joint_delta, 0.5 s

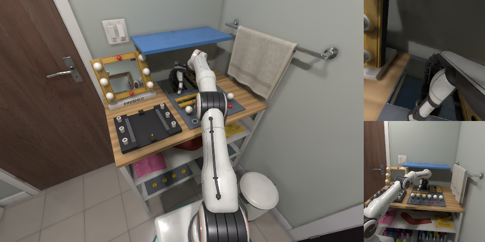R joints 18 58 38 17 62 -41, 902 -131 19, 5 33 -94, 100 -2 4, 136, tips 23 -33 165, 30 164 167, 5 168 166, -18 170 160, -40 158 138. Torso joints 335. Base. Head -20 45. Camera 19 128 584, 67 -24 -71, -34 -94 0

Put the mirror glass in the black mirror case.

R500432585500483506500t498505502i500497501m500495502r500496502l500499500 B500500500 E500500
